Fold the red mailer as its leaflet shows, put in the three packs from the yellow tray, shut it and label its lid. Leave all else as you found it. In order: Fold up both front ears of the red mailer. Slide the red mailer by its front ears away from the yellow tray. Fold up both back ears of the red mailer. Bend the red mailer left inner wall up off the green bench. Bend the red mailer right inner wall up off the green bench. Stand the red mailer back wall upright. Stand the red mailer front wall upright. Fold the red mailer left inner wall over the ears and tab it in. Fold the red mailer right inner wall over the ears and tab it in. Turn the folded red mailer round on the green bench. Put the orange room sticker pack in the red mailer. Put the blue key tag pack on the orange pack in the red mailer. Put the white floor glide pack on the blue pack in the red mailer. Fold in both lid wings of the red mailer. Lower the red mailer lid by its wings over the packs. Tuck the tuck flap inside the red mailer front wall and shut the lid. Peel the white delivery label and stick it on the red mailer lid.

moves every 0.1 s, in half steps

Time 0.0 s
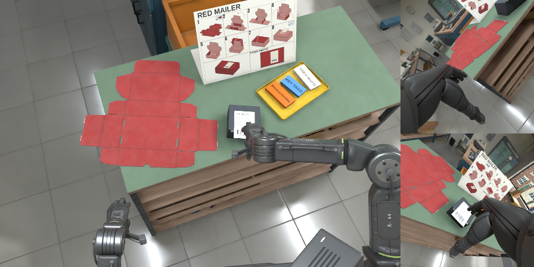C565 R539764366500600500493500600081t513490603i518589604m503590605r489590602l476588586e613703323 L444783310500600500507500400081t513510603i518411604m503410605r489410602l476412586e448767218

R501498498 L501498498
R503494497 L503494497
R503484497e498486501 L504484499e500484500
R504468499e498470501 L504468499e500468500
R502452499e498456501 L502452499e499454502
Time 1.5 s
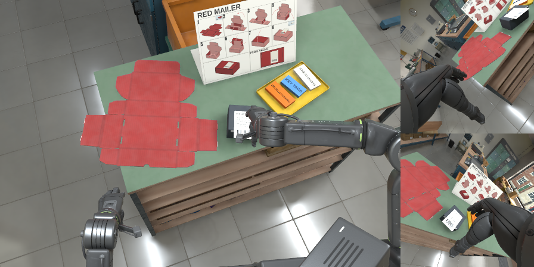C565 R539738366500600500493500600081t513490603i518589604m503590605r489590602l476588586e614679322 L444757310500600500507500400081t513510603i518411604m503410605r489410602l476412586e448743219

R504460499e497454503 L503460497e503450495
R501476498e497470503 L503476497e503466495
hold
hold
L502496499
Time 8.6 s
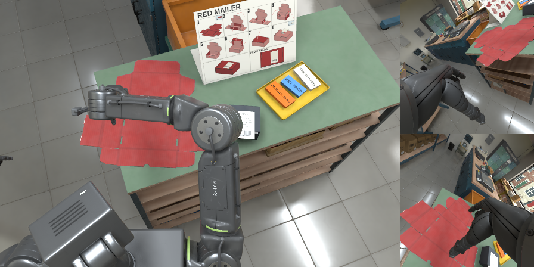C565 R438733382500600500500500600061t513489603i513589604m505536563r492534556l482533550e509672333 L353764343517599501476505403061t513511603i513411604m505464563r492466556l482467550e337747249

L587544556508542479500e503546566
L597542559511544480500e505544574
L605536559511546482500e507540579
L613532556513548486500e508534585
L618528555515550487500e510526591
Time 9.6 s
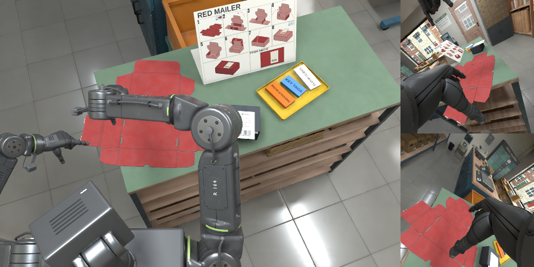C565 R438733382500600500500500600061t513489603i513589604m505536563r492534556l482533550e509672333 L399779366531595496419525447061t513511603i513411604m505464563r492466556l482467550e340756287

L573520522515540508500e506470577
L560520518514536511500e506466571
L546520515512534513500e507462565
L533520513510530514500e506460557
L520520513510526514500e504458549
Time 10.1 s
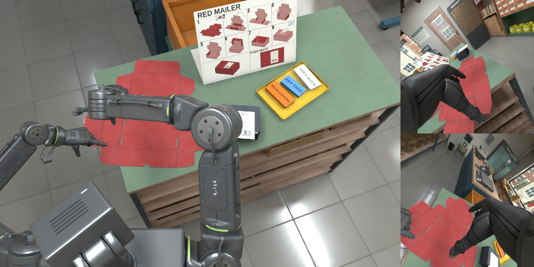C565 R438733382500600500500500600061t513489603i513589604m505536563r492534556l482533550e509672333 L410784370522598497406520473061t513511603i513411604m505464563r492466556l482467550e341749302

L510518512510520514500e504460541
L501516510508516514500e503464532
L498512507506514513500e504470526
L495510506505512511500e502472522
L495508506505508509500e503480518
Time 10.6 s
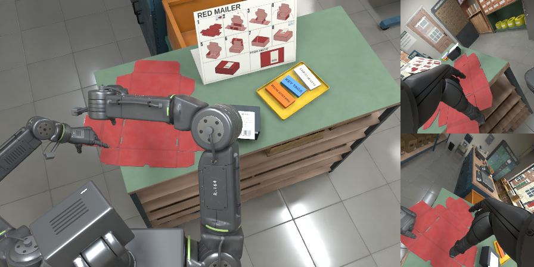C565 R438733382500600500500500600061t513489603i513589604m505536563r492534556l482533550e509672333 L410788373512599500402512486061t513511603i513411604m505464563r492466556l482467550e342741309

L495504504504504505500e501486510
L498502501501502504500
hold
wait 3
L503498497
L505496496
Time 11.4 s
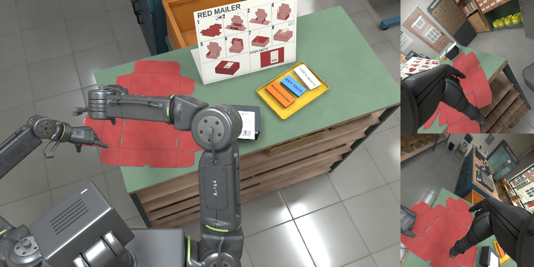C565 R438733382500600500500500600061t513489603i513589604m505536563r492534556l482533550e509672333 L409788373510599501401510487061t513511603i513411604m505464563r492466556l482467550e342739310

hold
hold
hold
R535528492502480501500t500502501i500498501 L502508499t500498501i500502501
R566558485503458503500t500507501i500493501 L501516504t500493501i500507501
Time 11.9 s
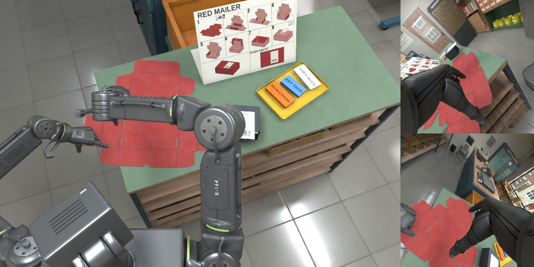C565 R441735381500600501494499600059t513490603i513588604m505536563r492534556l482533550e511673333 L409789373510599501401510487060t513510603i513412604m505464563r492466556l482467550e342739310

R592580479503444503500t500510499i500489497 L504524505t500490499i500511497
R598586477503440503500t500512494i500488492e630546503 L506524507t500488494i500512492
R597586475503438503500i500491489e625554494 L504526505i500509489
R592586473503438503500i500491488e621560487 L499524504i500509488
R590584473503440503500i500490493e615564479 L499524504i500510493
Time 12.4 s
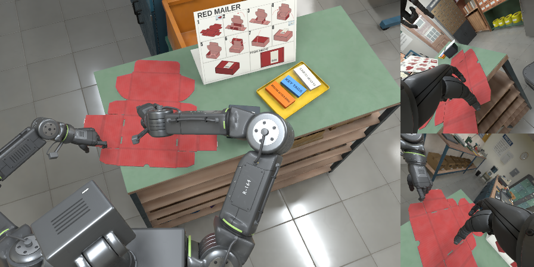C565 R461755377497600503449496586032t513508607i513569593m505536563r492534556l482533550e539683333 L409794375510599501401510487032t513492607i513431593m505464563r492466556l482467550e344742311

R593584475503440503500t499496491i501490497e610574471 L501524504t499504491i501510497
R596584478503440503500t499500487i501491499e609590466 L504526505t499500487i501509499
R596586478503440503500t500507491i501495500e603598459 L502526506t500493491i501505500
R594588480503440503500t501511494i501495500e584594459 L502526506t501489494i501505500
R592590481503440503500t501510497i501495500e570594456 L502524506t501490497i501505500
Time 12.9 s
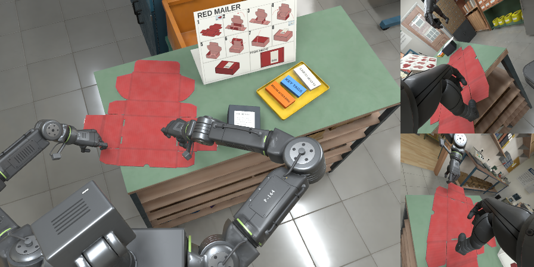C565 R482774372493600502416493554021t514513591i514558592m505536563r492534556l482533550e563702325 L409801377510599501401510487021t514486591i514442592m505464563r492466556l482467550e346744313

R585594485505442503500t501509499i500496500e553598461 L502524506t500491499i500504500
R578600489505448503500t500506500i500498499e539600470 L499524504t500494500i500502499
R563608500505458503500t500506498i501491496m500500498r500500498l500500499e513596488 L499526504t500494498i501509496m500500498r500500498l500500498
R545614510502470501500t500499500i500499500m500500499r500501500l500499500e495584504 L500526506t500501500i500501500m499500500r499500500l501500500
R527614519502482501500t501502500i500501501r500500501e477578519 L502526506t501498500i500499501r500500501
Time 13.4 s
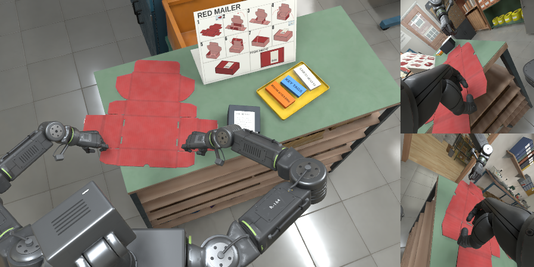C565 R496795372490599502404490525009t514522590i515550590m505536561r492534555l482533549e570723319 L410806378510599501401510487009t514478590i515449590m505464562r492466554l482467549e348747314

R511602524t500503499i500500501r500500501e473566521 L500524506t501497499i500501500m500500501r500500501
R503568516t501512496i502491495m500500498r500500498l500501498 Lt501488496i502509495m500500498r500500498l500500498
R500532506t500501500i500501500m500500501r500500499l500501500 L500506500t500499500i500499500m501500500r500500499l499500500
Rr500500501 Li499495502r500500501
Rr500500501l500500501 Lm500500501r500500501l500500501
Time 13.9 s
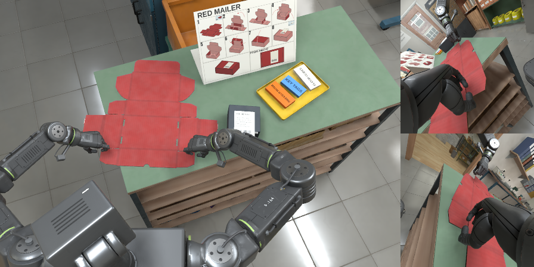C565 R498809375489599502403489522007t515525590i515553591m505536562r492534555l482533550e567732322 L410809379510599501401510487007t514475590i515447591m506464562r492466555l482467550e349749315

Rt500498501i499503501r500500501 Lt500502501r500500501
hold
hold
L498500499
R499496496
hold
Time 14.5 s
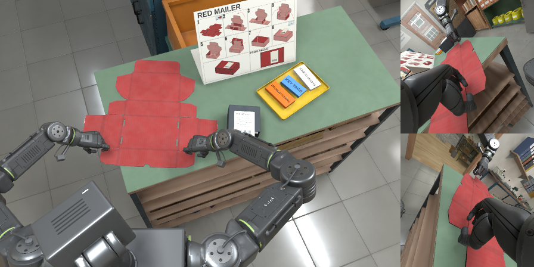C565 R498809375490599502403489522009t515524590i515554591m505536562r492534556l482533550e567732322 L409809379510599501401510487009t515476590i515445592m505464562r492466556l482467550e349749315

hold
hold
R499514498 L501512498502500493500
R499528496 L501524498504500484500
R496536495 L501530498502500479500
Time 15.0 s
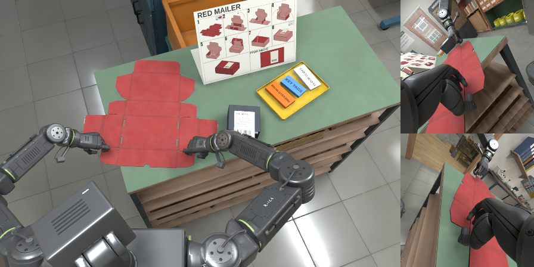C565 R497812375490599502403489522009t515524590i515554591m505536562r492534556l482533550e566733322 L410812379516599502402516487009t515476590i515445592m505464562r492466556l482467550e350751314

R497532497 L501528496502500479500
R499520496 L501518496502500485500
R499508498
Ri500501501
hold
hold
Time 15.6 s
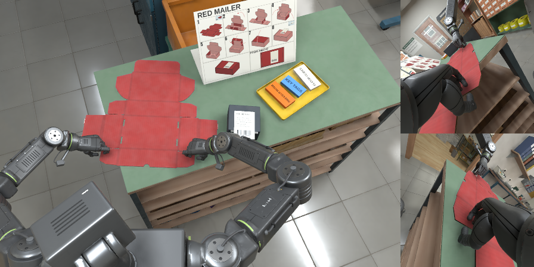C565 R497815375489599502403489522008t515524590i515554591m505536562r492534556l482533550e565736323 L410815379524597503404524488009t515476590i515445592m505464562r492466556l482467550e351755312

R489504497i500501502 L512500499501500498500
R477504499i499501502 L525500499
R477504499t500500501i499502502 L524498497501500502500
R485498498 L514494498498500509500
R491486498502500506500t500500501i499504502 L512482499499500511500
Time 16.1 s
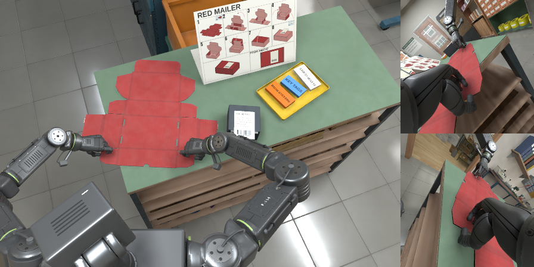C565 R494815375490599502403490522010t514523591i515554591m505536562r492534556l482533550e564735324 L413815379523597503404523487011t514478592i515445592m505464562r492466556l482467550e352755313

R491470498503500512500t500501500i499503502 L512468499498500509500e493474512
R489456499505500517500t500503499i500501500 L514458498501500502500t501497498
R484450496504500520500i500499499e513500486 L517452495500500494500t501496497
R482456497503500518500t501506497e509500489 L519456494501500489500
R484466496503500516500t502507496i500499499e506502492 L515466495501502489500t501495498
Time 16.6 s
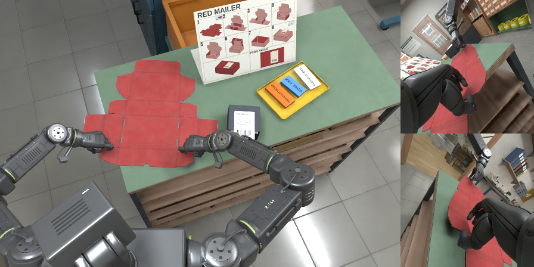C565 R492807375479598505405478521014t513519593i514556592m505536562r492534556l482533550e567735321 L415807379522597503403522487011t514478590i515445592m505464562r492466556l482467550e349750314

R516496497t502508496 L489482499
R547520497t502508497 L463496501501500496500t501496499
R549524496t501503499 L461500501t501497499
R529512493t500499501 L476500497t500500501
R509504495t500497501 L493500496t500502501
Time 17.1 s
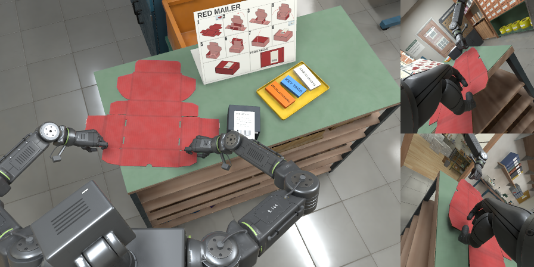C565 R498808375475597505406474521007t515527589i514555592m505536562r492534556l482533550e570738316 L410805379526597504404526488006t515473589i515445592m505464562r492466556l482467550e348750312

hold
hold
R502504499 L529504498498500507500
R506508500501500502500t500500501 L555508496498498513500
R508510500501498504500 L575512494497498520500
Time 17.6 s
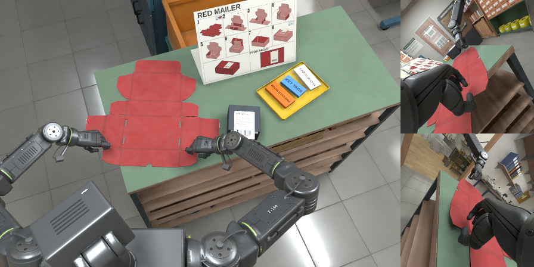C565 R498809375475597505406474521009t515524590i514555592m505536562r492534556l482533550e570739316 L414806379522597502403523487009t515476590i515445592m505464562r492466556l482467550e349750313

R508512500 L584514494498498521500
R508512500 L598524492497500532500
R506512500501500502500 L607536494495500541500e572494575
R508512500501500504500 L593542496497500532500e571500564
R504514501 L566540497
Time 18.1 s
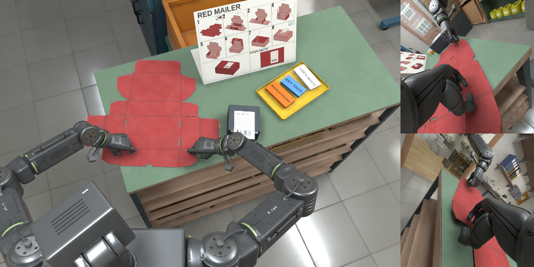C565 R500812375472596506406472520009t515524591i514555592m505536562r492534556l482533550e569742315 L434813378499600500401499486009t515476590i515445592m505464562r492466556l482467550e361750326

R489512499 L534526496
R470510498
R460504499
R461496501 Lt500501501i499497503
R469482501499498498500e491484519 L499510496i499496503
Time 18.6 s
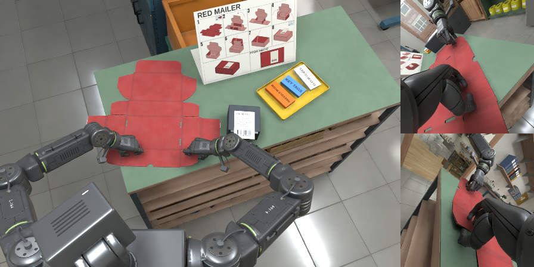C565 R495814376472596506406471520010t514523591i515555591m505536562r492534556l482533550e567743317 L439815378497600500401497486007t515475590i515448590m505464562r492466556l482467550e365751328

R475464501501500496500t500502499e497466520
R469448501499500490500 Li499495504
R454440501497500484500 Li499494504
R438446502496500487500 Lt499501502
R428460503497500490500 Li498493505
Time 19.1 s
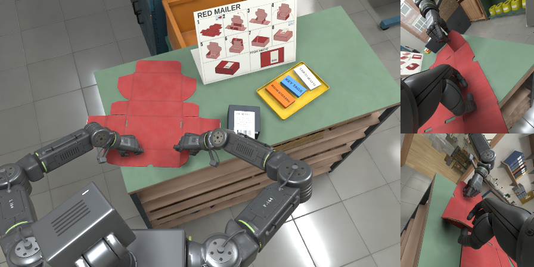C565 R487804376479598505404479520010t514523591i514555591m505536562r492534556l482533550e564733324 L439815378497600500401497486007t515476590i515448590m505464562r492466556l482467550e365751328

R423482500499500498500t500502499 L497510497499500502500
R423504500501500504500 Li498492505
R429526500503500510500
R438542502503500512500t501502499e460548518 L495506497i498491505
R454556501503500510500e465558508 L479484498t499502502
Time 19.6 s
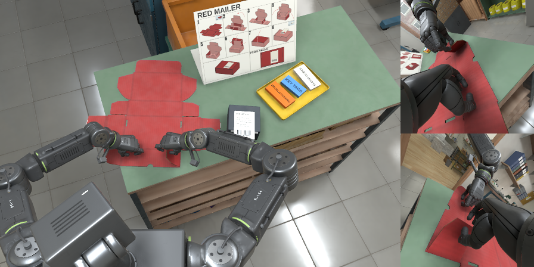C565 R471805376476597505405476520009t514524590i514555591m505536562r492534556l482533550e555735332 L439815378497600500401497486007t514475591i515447591m505464562r492466556l482467550e365751328

R471560500502500508500e471560500 L456460498499500498500i498490505
R485544498 L421452500502500485500t500501500
R494520495t500499500 L391458499504500470500t501500498i501503498
L372484498505500461500t501499498i502507496
Rt500496502 L373506502507500460500
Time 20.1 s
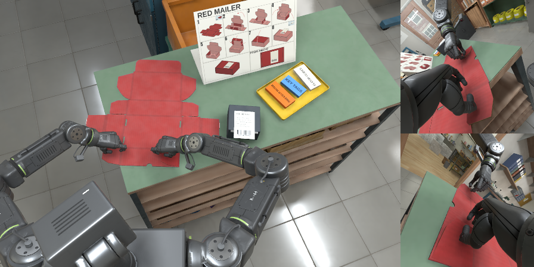C565 R467812377473596506406473520006t514527588i514555591m505536562r492534556l482533550e552742332 L425807378507600501401507486013t514477591i514440594m505464562r492466556l482467550e352749318

Rt501496503 L409530504506500465500i500503498
Rt502496504 L455540503505500474500
Rt502496504 L500536500501500483500
Rt502495504 L527524498
Rt502494505 L539510497
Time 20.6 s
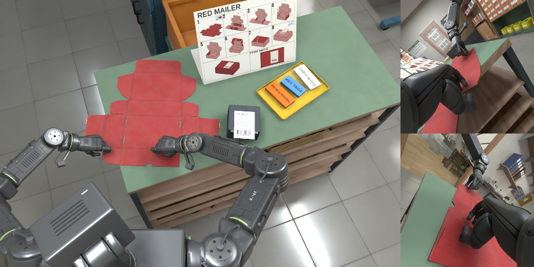C565 R467812377474596506406473520006t514527588i514555591m505536562r492534556l482533550e552742332 L413814379529596504405530487009t515476590i514445591m505464562r492466556l482467550e351755312

Rt501493505 L539496497e508498512
Rt501493505 L530478497501500502500i500501500
Rt501492505 L529462498500500506500t501493498i501506498m500500499r500500498l500500499
Rt502492505 L533448499500500513500t501489496i502510496m500500497l501500498
L545442497498500515500t500500501i500499500m500500501r500500501l501500500
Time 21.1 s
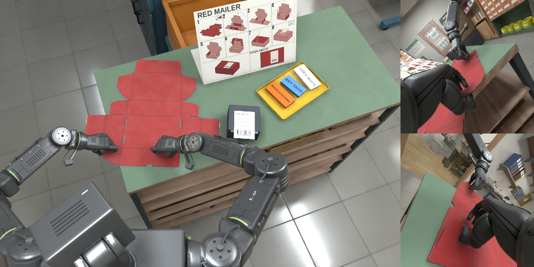C565 R466812377474596506406473520007t514526589i514555591m505536562r492534556l482533550e552742332 L420809378526597504404526487004t515474589i515450590m505464561r492466554l482467549e351752314

L562446498498500513500t500503501r500500501l500500501
Rt502492505 L572460497498500509500i499494503m500500502
Rt502491505 L579484498501500502500t499503500
L580504495501500496500e533512528
L574526495502500491500e538524522
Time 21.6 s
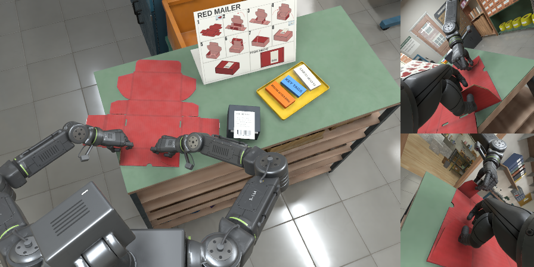C565 R466812377474596506406473520007t514526589i514555591m505536562r492534556l482533550e552741332 L435802378521598503403521487011t514478591i515445592m505464562r492466555l482467550e356750321

L562540496501500489500t500499500
L545556497501500489500
Rt502490504 L530560497
L516544497501498496500t501499500
L506522498t501499500
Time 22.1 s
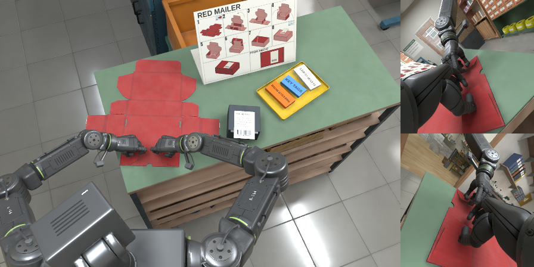C565 R466812377474596506406473520008t514525589i514555591m505536562r492534556l482533550e552741332 L445812377527596503405527486009t514476589i515445592m505464562r492466555l482467550e363757322

Rt502491503
R503508495 L504506499500500500500t501500502
R509484495498500499500t503492502 L498482499499500504500
R520458496498500494500 L489456499500500508500t501501503
R535438498499500488500t502494500 L471436500500500513500t501502503
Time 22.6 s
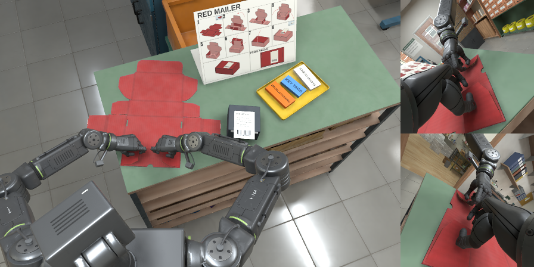C565 R468810377475597505405475520015t516518590i514555591m505536562r492534556l482533550e553739332 L444810378525597503404525486008t515475590i515445592m505464562r492466555l482467550e361756323

R546434495497500482500 L453434497499500517500
R558450493495500483500t498504500e525432495 L439452497496500516500e468452499
R563472494495500485500t498507501 L437474498498500515500t500499499
R548496494495500485500t498507501 L451496498496500516500t499499499
R531510493497500482500 L472510496497502518500
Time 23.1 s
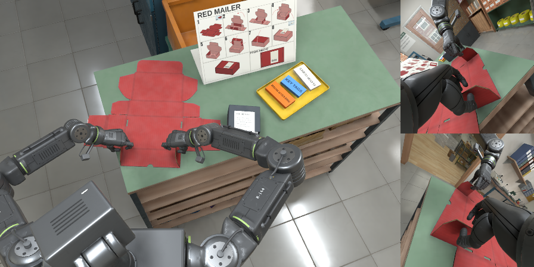C565 R479801376486599503403486520012t515521591i514555591m505536562r492534556l482533550e559725331 L433801378514599502402515486009t515477592i515445592m505464562r492466555l482467550e354746322

R513510494498500486500 L487510498498500513500t499500499
R505504496
L499500496
hold
hold
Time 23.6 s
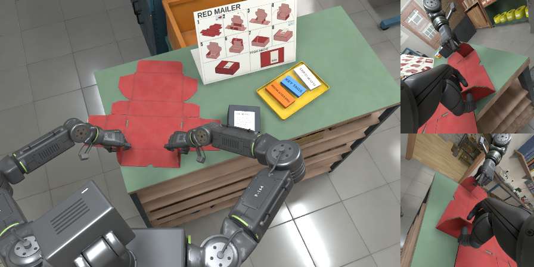C565 R481802376493600502402493521009t515524591i514555591m505536562r492534556l482533550e557722332 L430802377507600501401507486009t514476590i515445592m505464562r492466555l482467550e354745322

hold
hold
R499502498
R501502496m499500501
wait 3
Rt500502500i500497500m500500501 Lt500497500i500503500
Rt500504500i500495500 Lt500495500i500505500
Rt500504500i501495500 Li500505500
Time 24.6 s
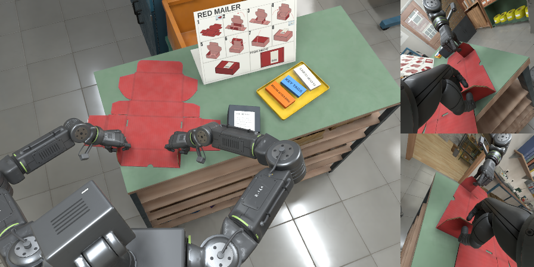C565 R482802375493600502402493521006t514526591i515553592m505536561r492534556l482533550e558722332 L430802377507600501401507486005t514474591i515448592m505464562r492466555l482467550e354745322

Rt500503500i501495500 Lt500502500i500505500
Rt500498500i501495500 Li501505500
Ri500495500 Li501506500
Ri500495500 Li501506499
Rt500498500i500495500 Lt500497499i500503498
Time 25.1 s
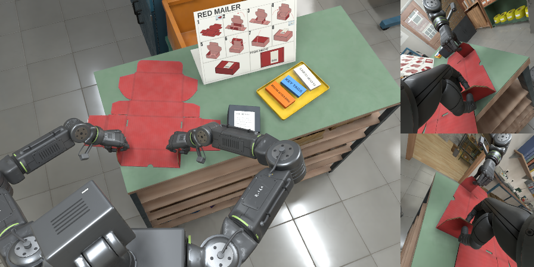C565 R482802375493600502402493521004t514525591i515547592m505536561r492534556l482533550e558722332 L430802377507600501401507486004t514476591i516455592m505464562r492466555l482467550e354745322

Rt500503499i500498499 Lt501489495i501508494m500500498r500500498l501500498
Rt501512495i502492494m501500499r500500498l501500499 Lt500496500i500501500m500499500r500500501l501500500
Rt502520490i503486488m501500498l501500498 Lt501497499i500502500r500500501
Rt503522486i504483485m500500497r500500497 Lt502489495i500506497m500500498r500500499l500500499
Ri504484487m500500497l500500498 Lt503481489i503514488l500500498
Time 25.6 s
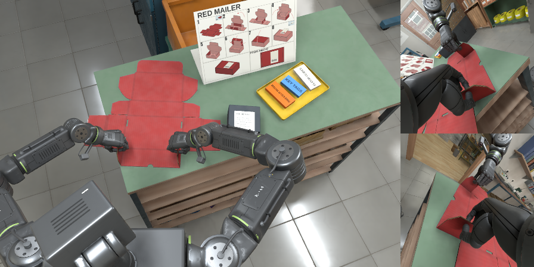C565 R482802375493600502402493520000t514530590i517542590m505536559r492534553l483533548e558722332 L430802377507600501401507486000t514472590i517460590m505463561r492466555l482467549e354745322

Rt504521487i504483487r500500498l500500498 Lt503480487i503515486
R499500496i504482486m500500497r500500498 L501500496t504477486i505518484m500500497r500500498l501500498
R500502485r500500498l500500498 L500500485r500500498
R501502466t504521485m500500497r500500498 L501500468i505519483m500500497r500500498l501500498
R496502438 L496502438m500500497r500500498l500500498
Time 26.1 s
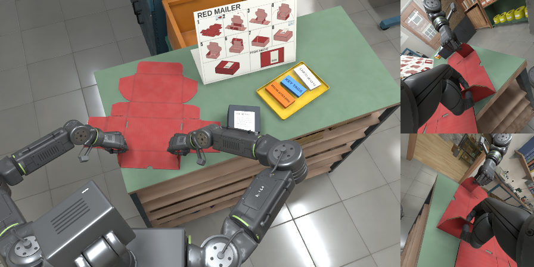C565 R482802372493600502402493520000t514530590i516542591m505536555r492533550l482533545e558722332 L430802374507600501401507486000t514471590i516459591m505463557r492467552l483467546e353745321

R496502416500498500500m500500498r500500498l500501498e516478489 L495502412501498502500
R501502404498496501500e527488477 L500502396500496500500t504478485i505519482m500500498r500500498l500500498
R511502403498496501500e538502466 L511502395498494501500m500500498r500500498
R518502420498496501500m500501499r500501499l500501499e541516461 L519502411
R520502440e537522462 L522502433498496501500
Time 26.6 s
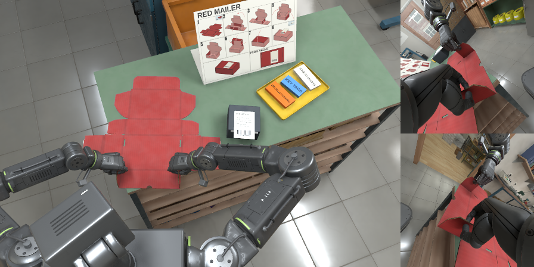C565 R483802354493600501402493518000t514530590i516542590m505537553r492534548l482535543e565719326 L431802354507600501402507483000t514471590i516459591m505463554r492467549l482467544e345744313

R515502464500498500500e527520471 L515502460i505519481m500499498r500499499l500499499
Re513512486
Rr499501499
hold
L501502498r499499499l500499499
